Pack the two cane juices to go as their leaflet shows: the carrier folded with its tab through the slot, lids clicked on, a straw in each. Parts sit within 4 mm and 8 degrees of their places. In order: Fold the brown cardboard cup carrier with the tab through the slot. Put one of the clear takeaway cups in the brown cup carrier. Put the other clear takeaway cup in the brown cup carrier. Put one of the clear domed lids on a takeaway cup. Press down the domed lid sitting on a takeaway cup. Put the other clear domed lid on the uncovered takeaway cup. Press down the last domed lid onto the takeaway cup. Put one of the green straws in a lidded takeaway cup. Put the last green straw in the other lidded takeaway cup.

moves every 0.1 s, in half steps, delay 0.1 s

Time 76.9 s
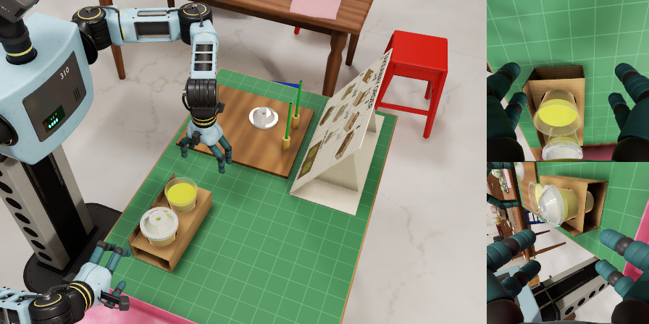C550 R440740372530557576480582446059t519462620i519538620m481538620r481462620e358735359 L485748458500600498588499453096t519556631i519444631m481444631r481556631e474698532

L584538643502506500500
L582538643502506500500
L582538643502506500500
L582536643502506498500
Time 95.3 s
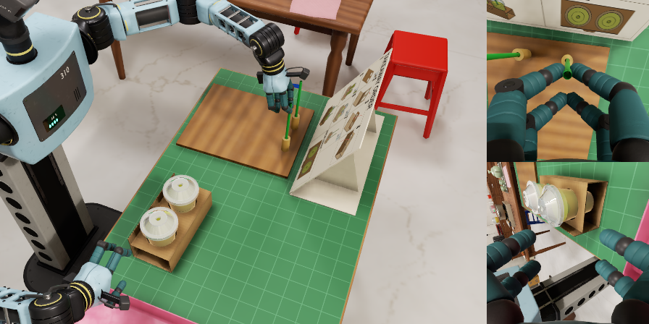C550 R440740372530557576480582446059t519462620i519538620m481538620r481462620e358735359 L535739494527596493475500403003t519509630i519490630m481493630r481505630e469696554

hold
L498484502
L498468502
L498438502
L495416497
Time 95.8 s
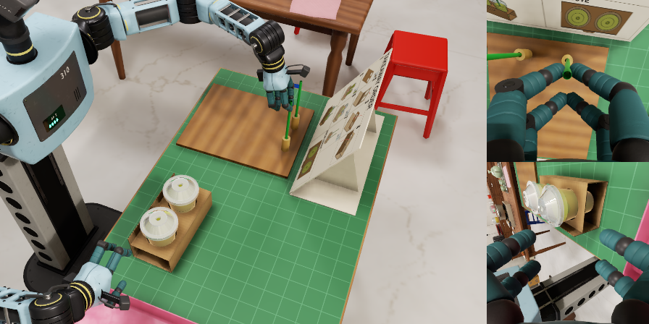C550 R441740372530557576480582446059t519462620i519538620m481538620r481462620e358735359 L535737494527596493475500403003t519509630i519490630m481493630r481505630e469695554

L481406484500504500500
L462410468500510500500
L436426442500518502500
L414442422500524502500e502468478
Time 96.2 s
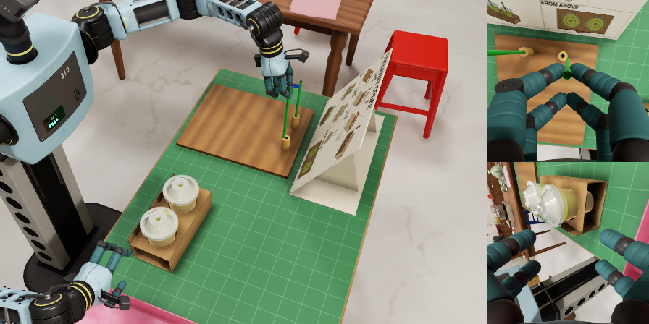C550 R440740372530557576480582446059t519462620i519538620m481538620r481462620e358735359 L533723492527596492473500404003t519509630i519490630m481493630r481505630e469691552

L398456408502528502500e506474469
L387462400502532502500e507476463
L384464397502532502500e509480453
L384464395500532502500e509478445
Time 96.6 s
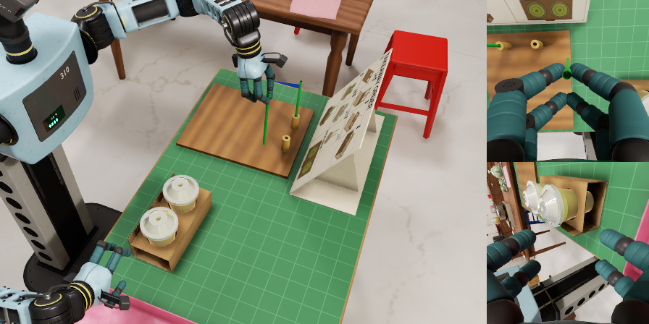C550 R440740372530557576480582446059t519462620i519538620m481538620r481462620e358735359 L516714475525596489457500410003t519509630i519490630m481493630r481505630e470686548

L384464397500532502500e508478438
L384464395500532502500e506474430
L382468397500532502500
L384470395500532502500
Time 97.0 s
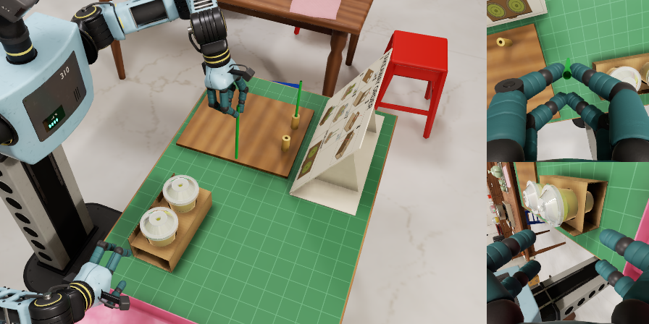C550 R440740372530557576480582446059t519462620i519538620m481538620r481462620e358735359 L497708458522596485442501419003t519509630i519490630m481493630r481505630e471682538

L382476395498532502500
L382482395498532502500
L382490395498532502500
L382494397498532500500
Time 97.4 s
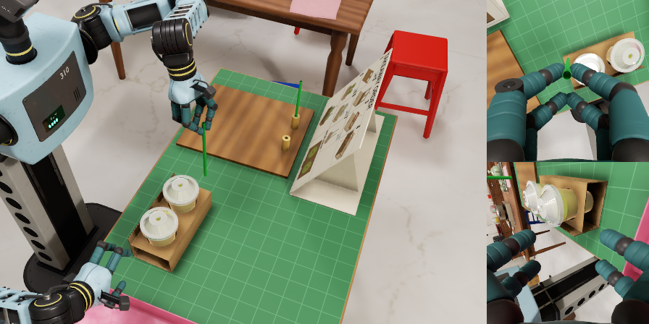C550 R440740372530557576480582446059t519462620i519538620m481538620r481462620e358735359 L478704440518597481428500431003t519509630i519490630m481493630r481505630e471678524

L385496400496532499500
L392498405496530499500
L411498423496524499500
L436498444496518499500
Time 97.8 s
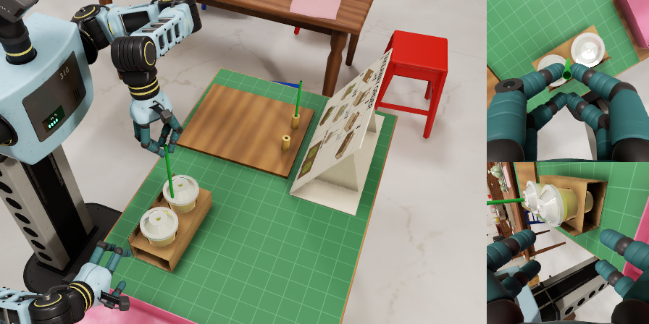C550 R440740372530557576480582446059t519462620i519538620m481538620r481462620e358735359 L462703425516596478418501443003t519509630i519490630m481493630r481505630e467675508

L463498470
hold
L494500499
hold
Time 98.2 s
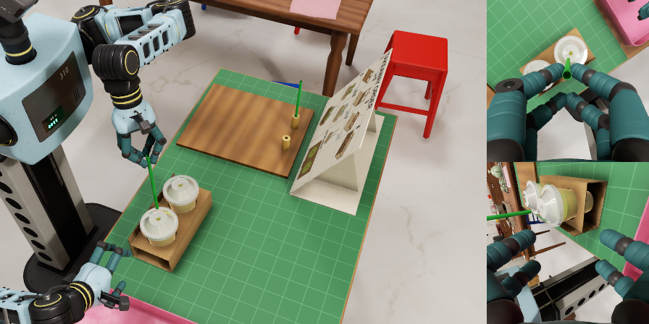C550 R440740372530557576480582446059t519462620i519538620m481538620r481462620e358735359 L453703417515596476414500449003t519509630i519490630m481493630r481505630e464674501

hold
hold
L499502496
L500508488
L501514484
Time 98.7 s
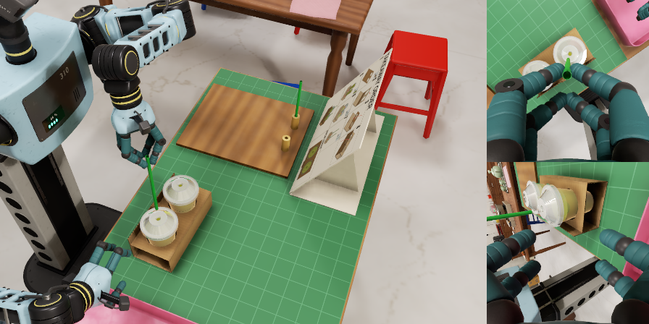C550 R440740372530557576480582446059t519462620i519538620m481538620r481462620e358735359 L453703417514596476414500449003t519509630i519490630m481493630r481505630e464674501

L502518482
L502522490
L499524496
L498536502
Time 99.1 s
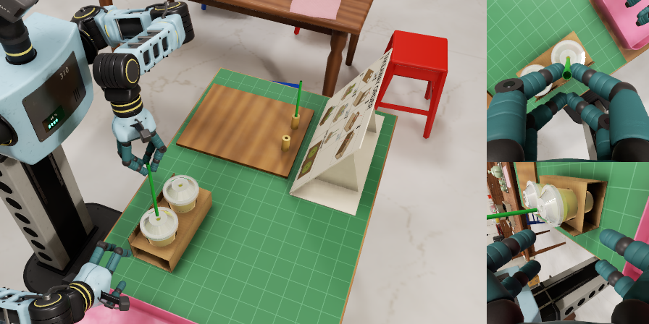C550 R440740372530557576480582446059t519462620i519538620m481538620r481462620e358735359 L454706414514596476414500449003t519509630i519490630m481493630r481505630e463675499

L497550504
L499576504
L500596502
L498610502
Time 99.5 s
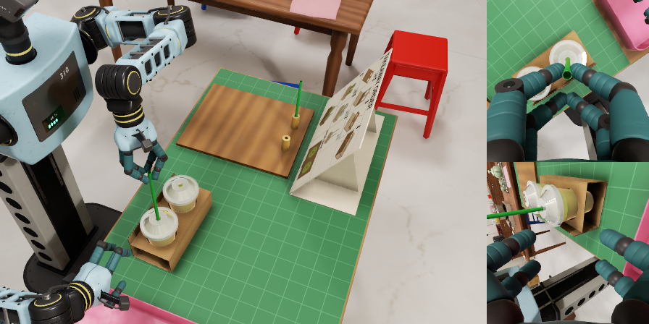C550 R440740372530557576480582446059t519462620i519538620m481538620r481462620e358735359 L454714414514596476414500449003t519509630i519490630m481493630r481505630e465679499

L496612501
L495600503
L497582504
L497556504
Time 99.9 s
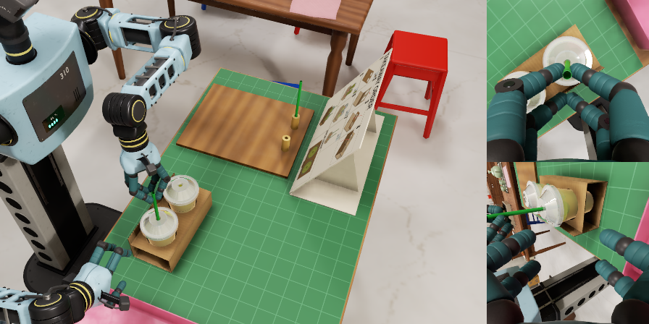C550 R440740372530557576480582446059t519462620i519538620m481538620r481462620e358735359 L453732413514596476414500449003t519509630i519490630m481493630r481505630e467687500

L499534504t500495498i500507498m500507497r500492497
L499516504t500498499i500502499m500502499r500497499
L500506502t500501500i500499500m500499500r500501500
Lt500503500i500497500m500497500r500503500
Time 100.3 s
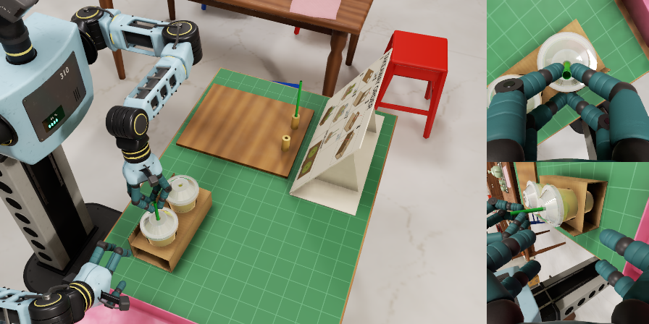C550 R440740372530557576480582446059t519462620i519538620m481538620r481462620e358735359 L453740413514596476414500449004t519509630i519489631m481493631r481505631e468690500

Lt500505500i500495500m500495500r500505500
Lt500512500i500489500m500489500r500514500
Lt500509500i500493500m500490500
Lt500505501m500492500r500510500
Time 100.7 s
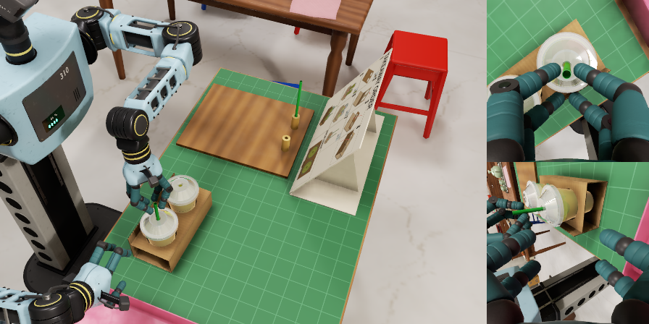C550 R440740372530557576480582446059t519462620i519538620m481538620r481462620e358735359 L453740413514596476414500449016t519515630i519483631m481487631r481511631e468691500

hold
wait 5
L499498504
L499498506
hold
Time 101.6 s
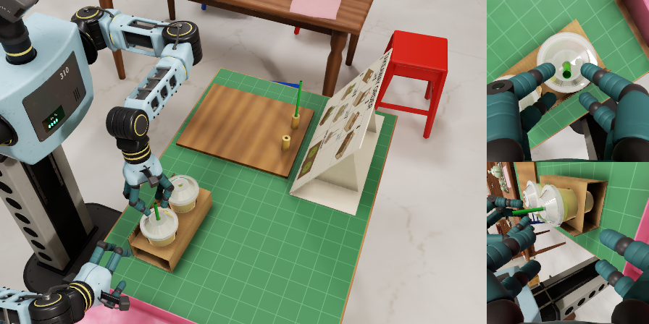C550 R440740372530557576480582446059t519462620i519538620m481538620r481462620e358735359 L453740413514596476414500449025t519521631i519479631m481479631r481521631e468691500

L499498504
hold
hold
L500486502
L499468504
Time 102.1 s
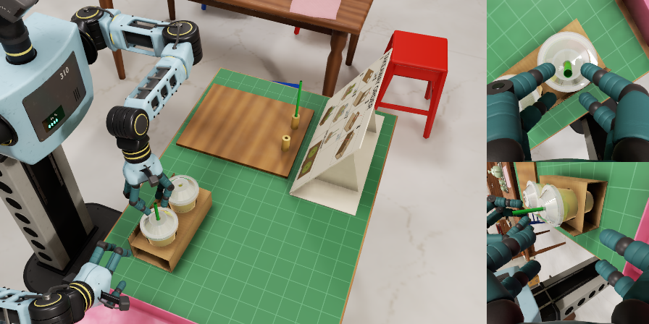C550 R440740372530557576480582446059t519462620i519538620m481538620r481462620e358735359 L453740413514596476414500449025t519521631i519479631m481479631r481521631e468691500

L501440506
L504422511500498500500
L521420529502494500500
L541434551502488502500
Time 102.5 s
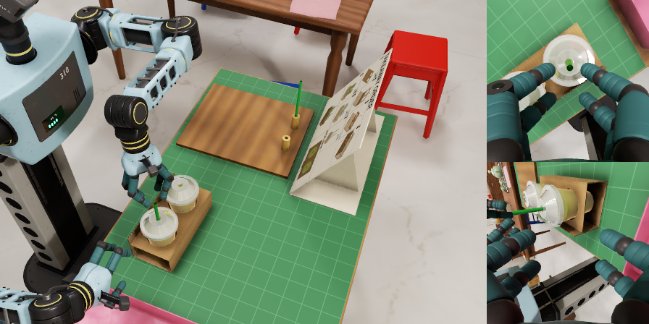C550 R440740372530557576480582446059t519462620i519538620m481538620r481462620e358735359 L454733414514596475414500449025t519521631i519479631m481479631r481521631e468687501

L568458581502480502500
L589482605502472502500
L602496622504468503500
L609504628504466503500
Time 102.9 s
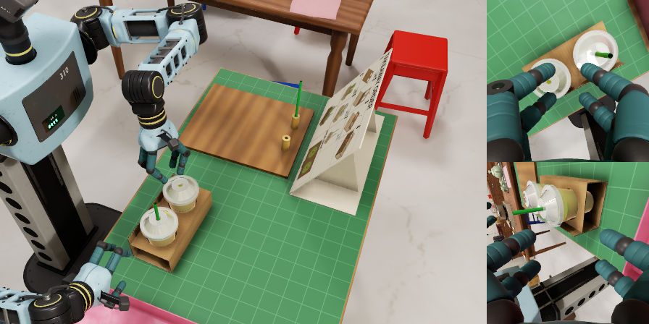C550 R440740372530557576480582446059t519462620i519538620m481538620r481462620e358735359 L465724427516596478421499439025t519521631i519479631m481479631r481521631e470684511

L609506630504464503500t500501500
L611508630504464501500e502512615
L611508630504464501500e494508605
L611506630504466501500
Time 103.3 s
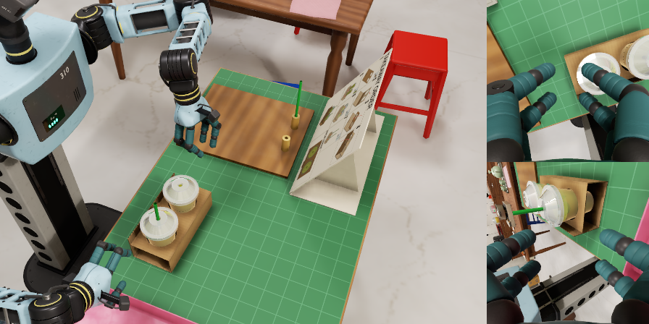C550 R440740372530557576480582446059t519462620i519538620m481538620r481462620e358735359 L483725448519597482434499425026t519521631i519479631m481479631r481521631e473687531

L611506630502466500500
L611506630502464498500
L611508630502464498500
L611508630502464498500
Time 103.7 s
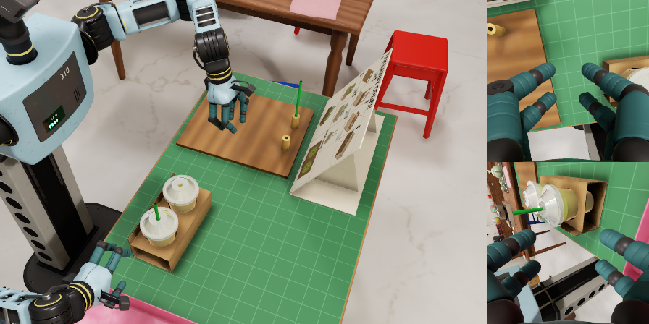C550 R440740372530557576480582446059t519462620i519538620m481538620r481462620e358735359 L502726469521597487450499413026t519521631i519479631m481479631r481521631e470689547

L613508630502464498500
L613508630501466496500
L611508630501466496500
L609508630501466496500
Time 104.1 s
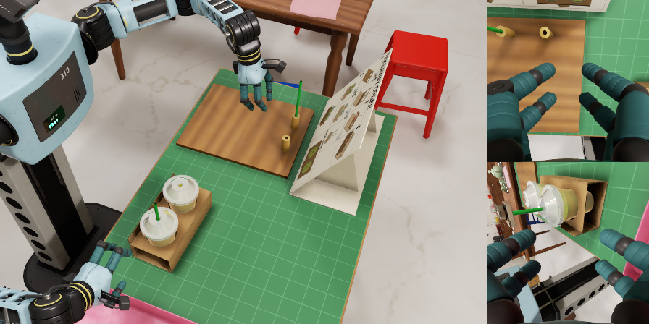C550 R440740372530557576480582446059t519462620i519538620m481538620r481462620e358735359 L520727490524597491468499405026t519521631i519479631m481479631r481521631e467691556

L606506625501466496500e493498513
L601506618501468496500
L581504596501474494500
L559504571501480496500
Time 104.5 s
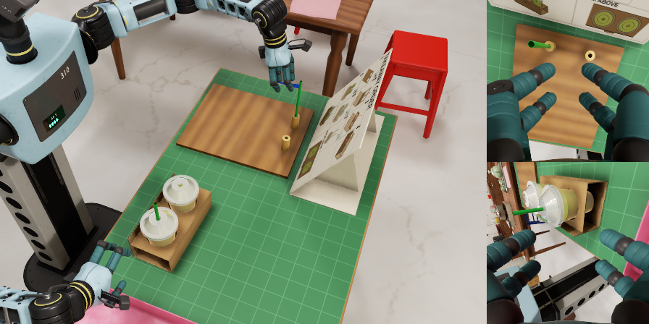C550 R441740372530557576480582446059t519462620i519538620m481538620r481462620e358735359 L538728510526597495486499401026t519521631i519479631m481479631r481521631e465691560

L532502543503488496500
hold
hold
hold
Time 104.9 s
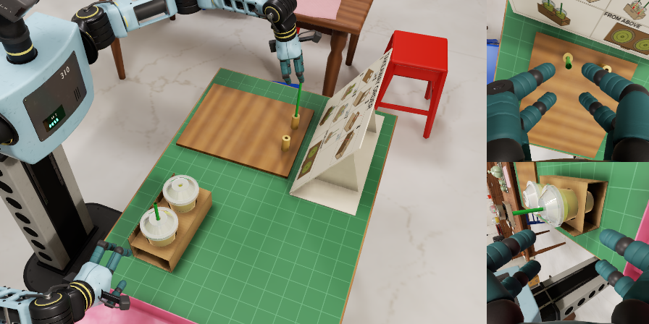C550 R441740372530557576480582446059t519462620i519538620m481538620r481462620e358735359 L544728517527596498493500400026t519521631i519479631m481479631r481521631e466691559

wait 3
L498500500
hold
hold
L498512498t500497499i500502499m500502499r500497499
L498524498t500494498i500508498m500507498r500492498
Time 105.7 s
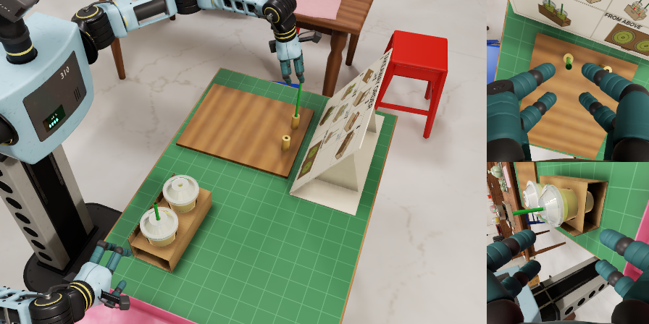C550 R441740372530557576480582446059t519462620i519538620m481538620r481462620e358735359 L544728517527596498493500400026t519521631i519479631m481479631r481521631e466691559

L498544498t500498500i500502500m500502500r500498500
L498554500t500497499i500505499m500505499r500494499
L498548500t500500501i500499501m500499501r500500501
L498536500t500497499i500505499m500505499r500495499
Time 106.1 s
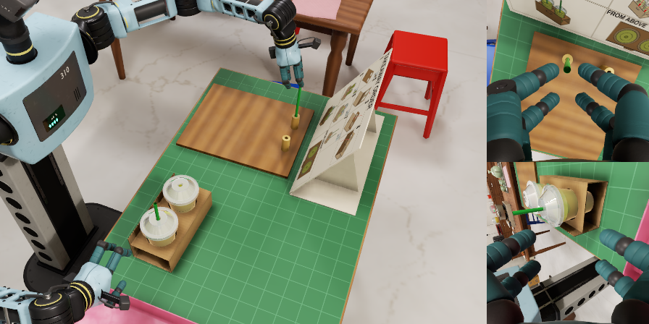C550 R440740372530557576480582446059t519462620i519538620m481538620r481462620e358735359 L544734516527596498493500400018t519518630i519484630m481483630r481516630e466693560

Lt500501501i500498501m500498501r500503501
hold
hold
Lt500496501i500503501m500503501r500496501
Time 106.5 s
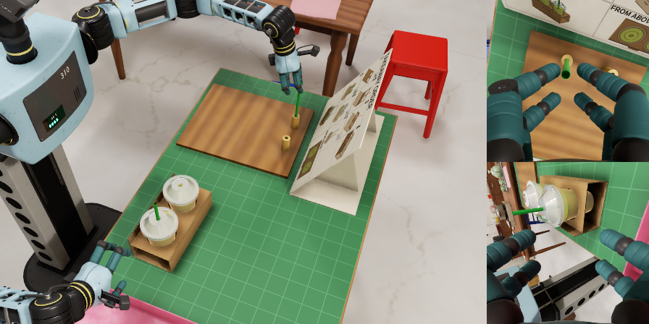C550 R441740372530557576480582446059t519462620i519538620m481538620r481462620e358735359 L544739516527596498493500400017t519517631i519484630m481484630r481516631e466695560

Lt500495500
Lt500494500i500504500m500504500r500495500
Lt500494500i500505500m500505500r500494500
Lt500494500i500505500m500505500r500494500
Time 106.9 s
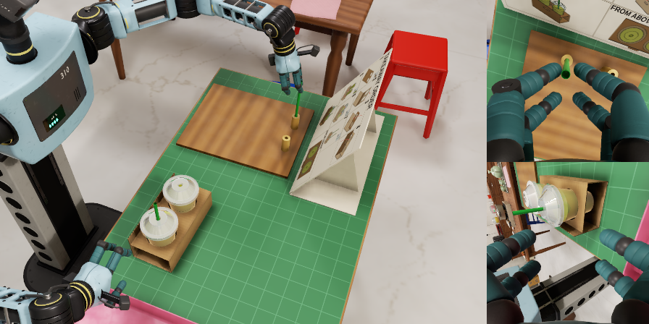C550 R441740372530557576480582446059t519462620i519538620m481538620r481462620e358735359 L544739516527596498493500400010t519513631i519486631m481486631r481513632e466695560

Lt500494500i500505500m500505500r500494500
L498500502t500499499i500500499m500505500r500495499
Li500500499m500505500
L498500502t500496498i500505498m500502499
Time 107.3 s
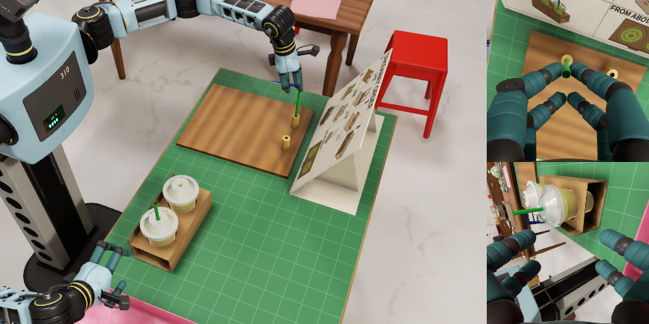C550 R440740372530557576480582446059t519462620i519538620m481538620r481462620e358735359 L544739516528596498493500400005t519509632i519488632m481491631r481506631e466695560

Lt500492498i500510497m500506497r500493497
Lt500490496i500515494m500510494r500488494
hold
Lt500491496
hold
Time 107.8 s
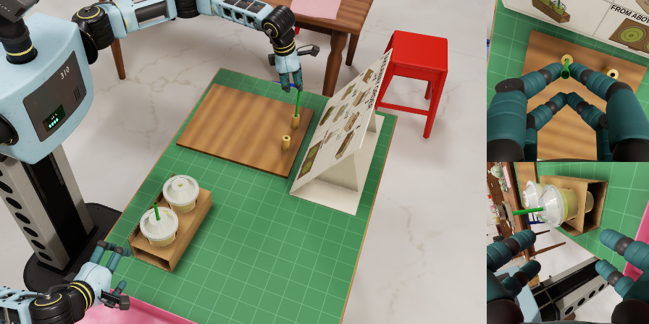C550 R441740372530557576480582446059t519462620i519538620m481538620r481462620e358735359 L544739516527596498493500400002t519507631i519488631m481493630r481505630e466695560

hold
L498486502
L498468500
L498440500
L495420497
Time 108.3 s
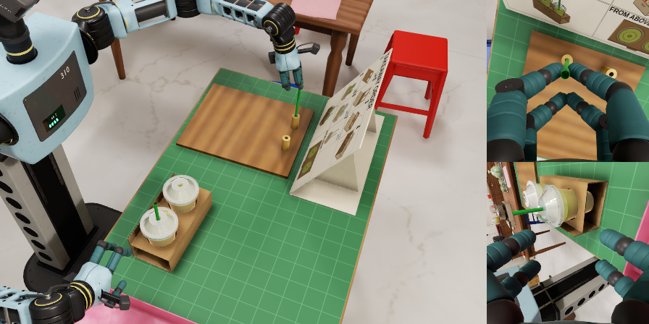C550 R441740372530557576480582446059t519462620i519538620m481538620r481462620e358735359 L544736516527596498493500400002t519507631i519488631m481493630r481505630e466695560

L483410484500506500500
L463414468500512500500
L438430445500520502500
L415448426502526502500
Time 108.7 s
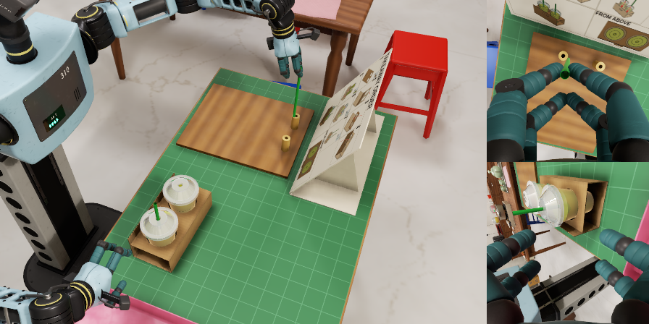C550 R441740372530557576480582446059t519462620i519538620m481538620r481462620e358735359 L541722513528596497489500401002t519507631i519488631m481493630r481505630e466690558

L399462411501532504500
L391470403501536504500
L386474398501536504500e502484488
L386476398499536504500
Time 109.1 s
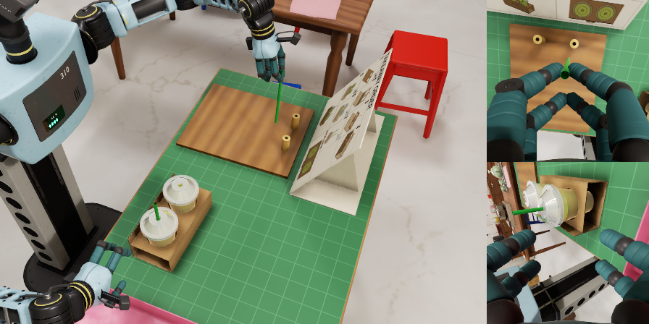C550 R440740372530557576480582446059t519462620i519538620m481538620r481462620e358735359 L525716498526596493472501404002t519507631i519488631m481493630r481505630e465688559

L384474397499538504500
L384474397499538504500
L384474397500538502500
L384474397498538502500
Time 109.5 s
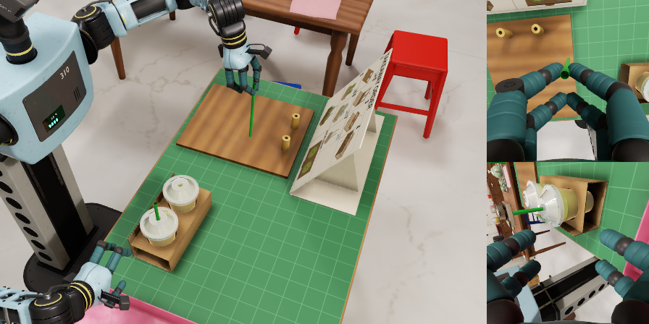C550 R440740372530557576480582446059t519462620i519538620m481538620r481462620e358735359 L507711481523597488452501412002t519507631i519488631m481493630r481505630e466685555

L384476397498538502500
L385476400498538502500e513474433
L385476400498538502500e510470427
L385476400498538500500
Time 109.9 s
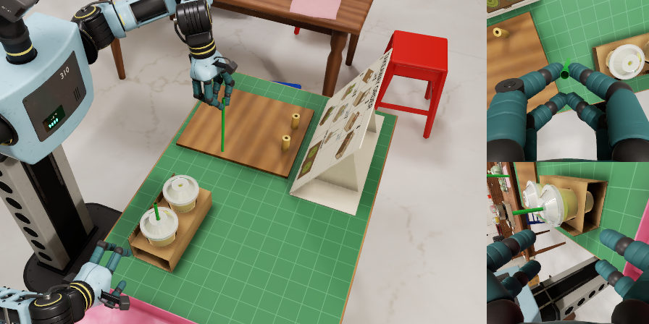C550 R440740372530557576480582446059t519462620i519538620m481538620r481462620e358735359 L488707464520597484435501424002t519507631i519488631m481493630r481505630e469682546

L387480400496536499500
L394486408496534499500
L413490426496528499500
L435494446496520501500
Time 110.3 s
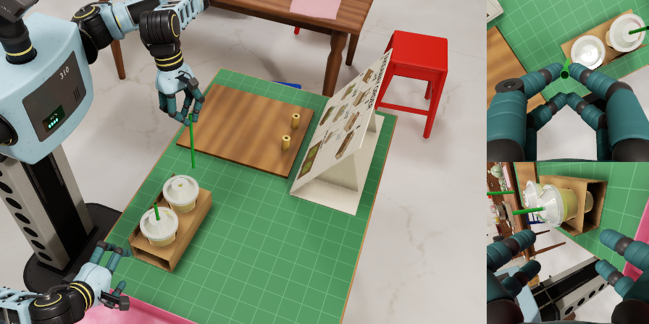C550 R440740372530557576480582446059t519462620i519538620m481538620r481462620e358734359 L471704448518596479421501439002t519507631i519488631m481493630r481505630e470677533

L461498470498512502500
hold
hold
hold
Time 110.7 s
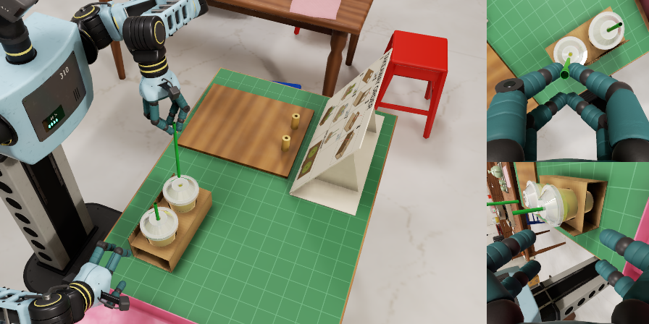C550 R440740372530557576480582446059t519462620i519538620m481538620r481462620e358734359 L464704442516596477417500444002t519507631i519488631m481493630r481505630e470675526

hold
L501502496
L502506490
L503512486
L502516488
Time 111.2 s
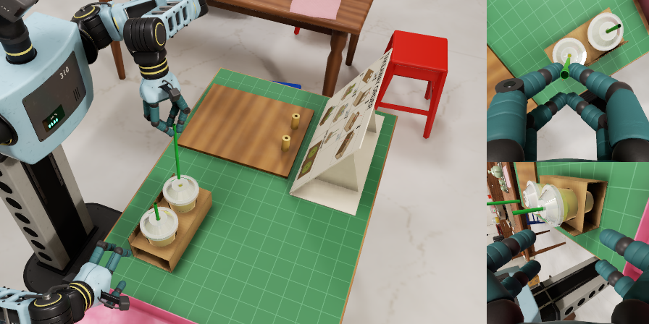C550 R440740372530557576480582446059t519462620i519538620m481538620r481462620e358734359 L465704441515596477417500444002t519507631i519488631m481493630r481505630e470676525

L501520494
L500524498
L498538502
L498554502
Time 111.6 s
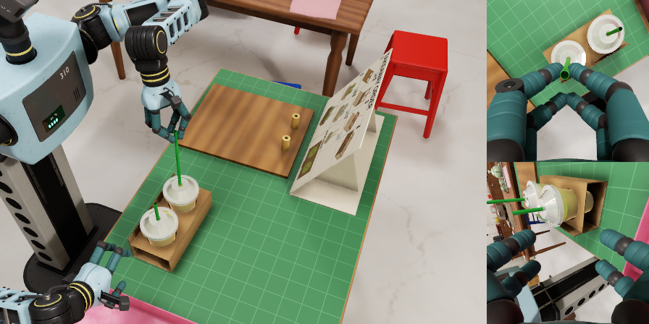C550 R440740372530557576480582446059t519462620i519538620m481538620r481462620e358734359 L465708439516596477417500444002t519507631i519488631m481493630r481505630e470677524

L498578502t500492497i500515494
L498596502
L496608501
L494610501
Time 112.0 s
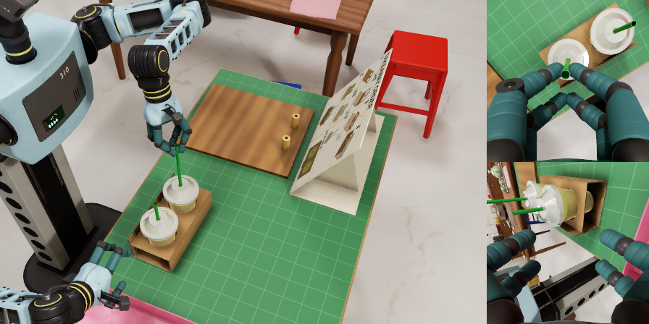C550 R440740372530557576480582446059t519462620i519538620m481538620r481462620e358734359 L465721439516596477417500444002t519508631i519489631m481493630r481505630e472682525

L494596501e507536505
L496578501
L497552504
L499532504t500494497i500511495m500507497r500492496
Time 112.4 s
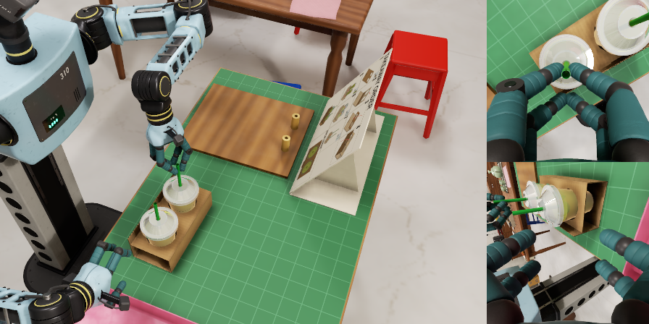C550 R440740372530557576480582446059t519462620i519538620m481538620r481462620e358735359 L464736438516596477417500444002t519508632i519489631m481493630r481505630e473689525

L499514504t500498499i500504499m500502499r500497499
L500506502t500501500i500499500m500499500r500501500
Lt500503500i500497500m500497500r500503500
Lt500505500i500495500m500495500r500505500
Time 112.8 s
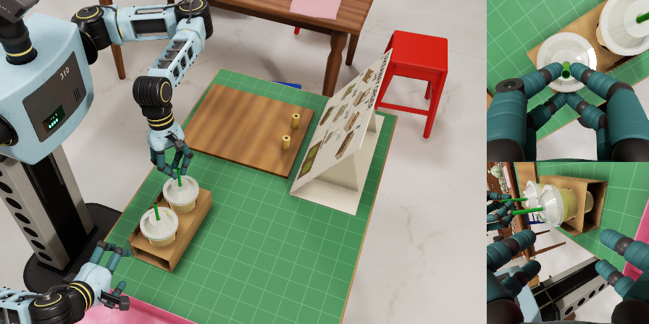C550 R440740372530557576480582446059t519462620i519538620m481538620r481462620e358735359 L464740438515596477417500444005t519509632i519487632m481491630r481506631e473690526

Lt500514499i500487499m500488500r500514500
Lt500511499i500491499
Lt500506499i500496499r500510500
Lt500501500
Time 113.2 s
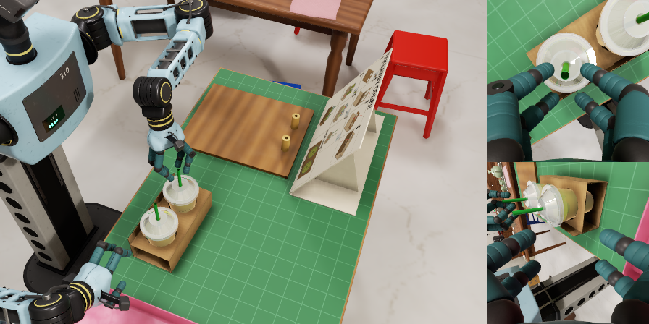C550 R440740372530557576480582446059t519462620i519538620m481538620r481462620e358735359 L464740438515596477417500444027t519521631i519478631m481481631r481518631e473690526

Li500501500
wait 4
L499498506
hold
hold
